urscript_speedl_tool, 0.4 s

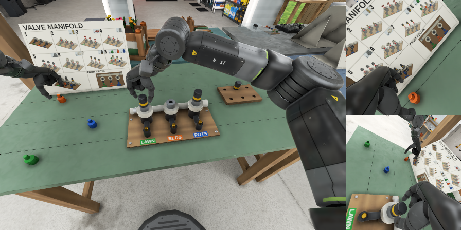R -100 311 356, 0 100 -1, -93 0 37, 24, tips 15 21 124, 15 76 126, 6 43 74, -10 40 66, -21 39 59. L -512 380 477, 0 100 0, -11 0 -99, 45, tips 16 -6 125, 15 -88 125, 7 -43 74, -10 -40 66, -21 -40 59. Base. Head -6 41. Camera 443, 1 75 66, 100 -1 0

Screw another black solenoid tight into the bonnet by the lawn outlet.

speedl(in_tool([0.002, 0.000, 0.001, 0.00, 0.00, 0.00]), a=5) # right
rq_move(200) # right
set_thumb([0.000, 0.005, 0.000]) # right
set_index([0.002, -0.012, 0.000]) # right
set_middle([0.000, 0.000, 0.000]) # right
set_ring([0.000, 0.000, 0.000]) # right
set_little([0.000, 0.000, 0.000]) # right
speedl(in_tool([-0.001, 0.002, -0.001, 0.00, 0.00, 0.00]), a=5) # left
rq_move(137) # left
set_thumb([0.000, 0.000, 0.000]) # left
set_index([0.000, 0.000, 0.000]) # left
set_middle([0.000, 0.000, 0.000]) # left
set_ring([0.000, 0.000, 0.000]) # left
set_little([0.000, 0.000, 0.000]) # left
set_base([0.000, 0.000, 0.000])
set_head([0.00, 0.00])
